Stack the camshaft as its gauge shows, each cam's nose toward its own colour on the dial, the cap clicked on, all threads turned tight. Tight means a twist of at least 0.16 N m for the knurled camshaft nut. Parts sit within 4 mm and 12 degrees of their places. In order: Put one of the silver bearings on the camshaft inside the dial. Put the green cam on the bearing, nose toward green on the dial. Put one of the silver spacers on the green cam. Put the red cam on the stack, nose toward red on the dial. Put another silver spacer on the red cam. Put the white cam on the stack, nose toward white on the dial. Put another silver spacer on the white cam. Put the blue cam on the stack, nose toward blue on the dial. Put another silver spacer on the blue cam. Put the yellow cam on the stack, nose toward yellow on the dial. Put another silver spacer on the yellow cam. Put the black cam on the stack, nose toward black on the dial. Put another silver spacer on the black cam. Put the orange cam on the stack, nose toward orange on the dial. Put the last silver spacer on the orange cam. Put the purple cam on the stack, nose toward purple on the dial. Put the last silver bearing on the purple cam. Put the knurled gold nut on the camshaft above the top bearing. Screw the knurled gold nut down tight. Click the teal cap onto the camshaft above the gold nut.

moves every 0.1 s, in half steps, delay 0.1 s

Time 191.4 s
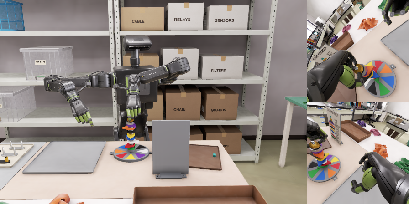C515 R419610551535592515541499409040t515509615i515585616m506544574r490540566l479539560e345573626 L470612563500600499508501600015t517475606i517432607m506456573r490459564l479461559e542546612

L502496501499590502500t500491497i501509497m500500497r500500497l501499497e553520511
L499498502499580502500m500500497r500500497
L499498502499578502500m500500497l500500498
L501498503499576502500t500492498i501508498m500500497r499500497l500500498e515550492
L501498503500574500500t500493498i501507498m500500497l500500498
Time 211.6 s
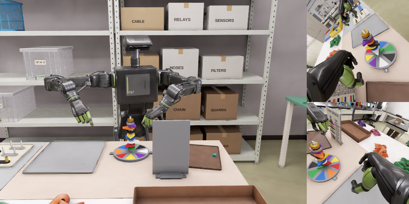C515 R419610551535592515541499409040t515509615i515585616m506544574r490540566l479539560e345573626 L502620546499600500597501524015t517475606i517433607m507456574r490460566l479461559e560576613

L599532508500472500500t500495499i501505499m500500497r500500497l500500498
L596532507500472500500t500499500i500499500m500500501r499500500l500500501
L596532507500474500500r500500501l500500501
L596532507500474500500t500502501
L596534507500472500500
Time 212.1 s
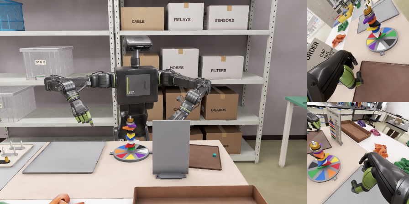C515 R419610551535592515541499409040t515509615i515585616m506544574r490540566l479539560e345574626 L531630548499600500587501550013t517473606i517433607m507456574r490460566l479461560e580580627

L596534507500472500500e536508539
L596532507500472500500
L596530507498472499500
L596534507498472499500
L596534507500472500500
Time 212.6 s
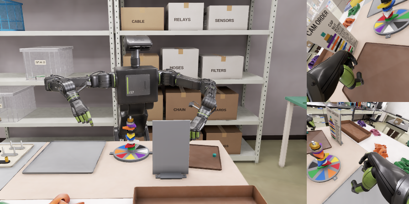C515 R419610551535592515541499409040t515509615i515585616m506544574r490540566l479539560e345574626 L557640549499600499571501571014t517474606i517432607m507456575r490460567l479461560e588584638

L596532507500472500500e516510522
L594534506500474500500e511510522
L591538507498474499500e509516514
L575544507500478500500e503518511
L546548503500486500500
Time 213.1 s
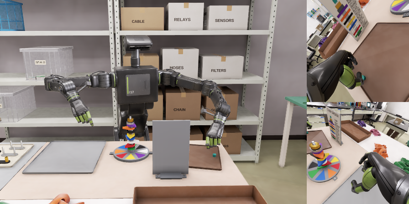C515 R419610551535592515541499409040t515509615i515585616m506544574r490540566l479539560e345574626 L579649551499600499553501585014t517474606i517432607m507456575r490460567l479461560e591587643

L521544502
L504524502499498497500
L499508502
hold
hold
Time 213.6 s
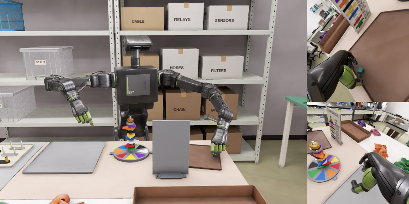C515 R419610551535592515541499409040t515509615i515585616m506544574r490540566l479539560e345574626 L584657551500600500549500587014t517474606i517432607m507456575r490460567l479461560e591590643

hold
hold
hold
L497498501
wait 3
L502502505
L501508507
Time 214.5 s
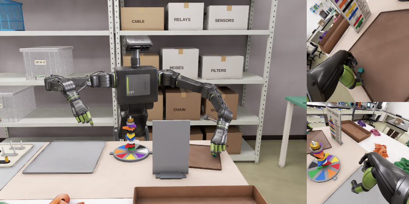C515 R419610551535592515541499409040t515509615i515585616m506544574r490540566l479539560e345574626 L583657551500600499549500587014t517474606i517432607m507456575r490460567l479461560e591591643

L502512505
L501514503t500495500i500504500
L499510502501500503500
L499506502i500505500
L501502503500500500500i500505500
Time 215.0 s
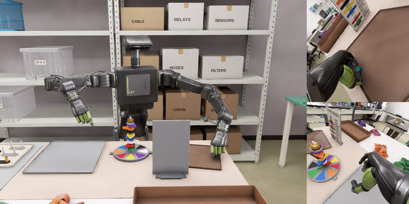C515 R419610551535592515541499409040t515509615i515585616m506544574r490540566l479539560e345574626 L583660551499600500549501587009t517470606i518436607m507456575r490460567l479461560e590593643

hold
Lt501499500i501505500
Lt500500499i500502499m500500499r500500499l500500499
Lt501496497i501504497m500500497r500500497l500500497
Lt501493496i501506496l501500497
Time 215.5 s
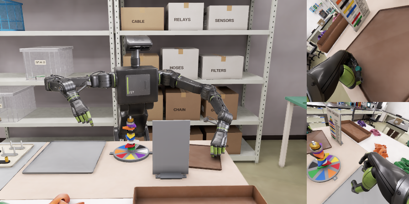C515 R419610551535592515541499409040t515509615i515585616m506544574r490540566l479539560e345574626 L583661552499600500549500587007t517470606i518440608m507456574r490460566l479461559e590593643

Lm500500497r500500497
Lt500492497i501508497m500500497r500500497l501499497
Lm500500497r500500497
Lm500500497r500500497
Li502509496m500500497r500500497l500500498
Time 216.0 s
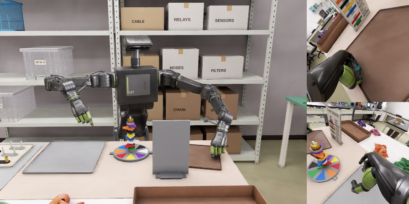C515 R419610551535592515541499409040t515509615i515585616m506544574r490540566l479539560e345574626 L583661552499600500549500587005t518468606i518439607m507456570r490460562l479460555e590593643

hold
L501496503m500500497r500499497l500500498
L501486503
L499472502m500500497l500499498
L489460503
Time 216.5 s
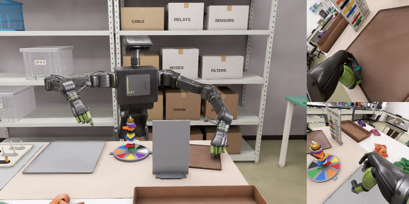C515 R419610551535592515541499409040t515509615i515585616m506544574r490540566l479539560e345574626 L583660552499600500549500587005t517468606i519440608m507456565r491459558l479460552e590592643

L478452504m500499498r499499499
L453450507
L430452509e510466507
L416454511500502500500r500498499l500499500e505464498
L415454512
